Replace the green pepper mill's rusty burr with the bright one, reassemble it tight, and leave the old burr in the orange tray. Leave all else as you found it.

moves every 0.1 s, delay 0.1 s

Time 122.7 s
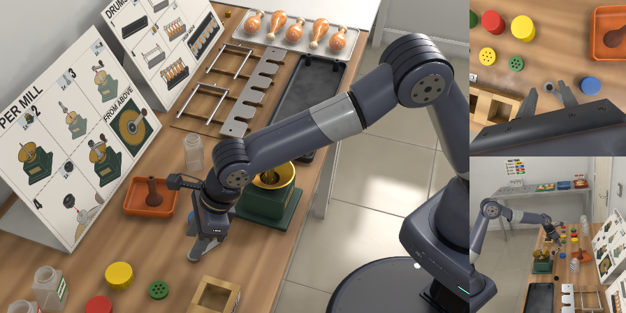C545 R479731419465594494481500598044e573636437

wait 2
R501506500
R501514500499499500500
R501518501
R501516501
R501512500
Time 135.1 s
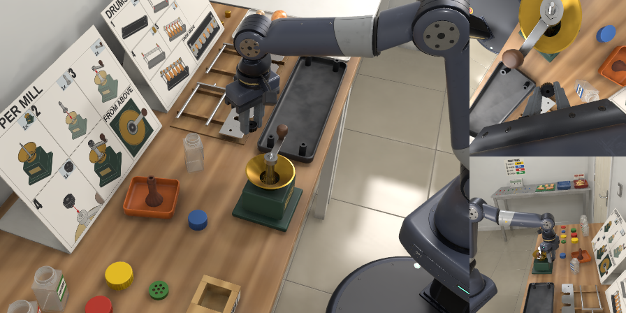C545 R509707482500600500425500434026e587627460

R514464463500470499500
R515475458500472499500
R516486456500474500500
R513499464499483500500
R509509476499492500500
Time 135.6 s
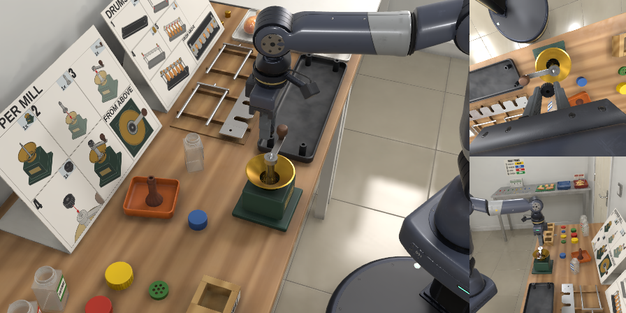C545 R517693460500600501469501405026e599621452

R504511488
R502508496500499500500
hold
hold
hold
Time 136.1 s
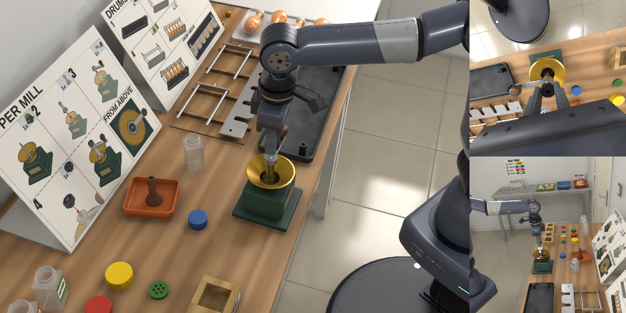C545 R518697455500600500473500404026e601620450

hold
R500504501
R500509501
R500509500
R500506500
R500504500
R500502500
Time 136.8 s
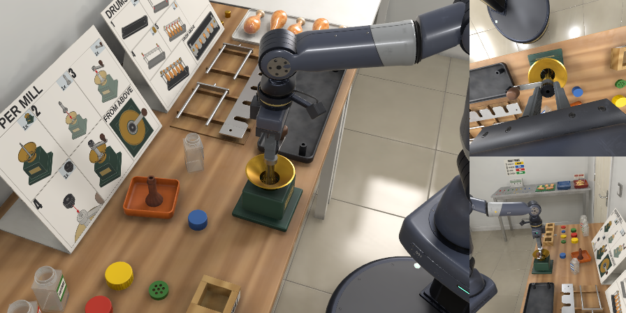C545 R518701455500600500473500404026e600621450

R501501500
hold
hold
hold
R500502500
R500504500500504500500
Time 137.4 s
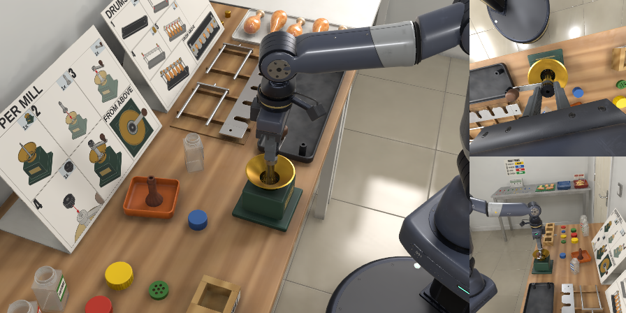C545 R518701455500600500473500404026e600621450

R500503500500524500500
R500502500500544500500
R500502500499554500500
R500502500499555500500
R501502500499556500500
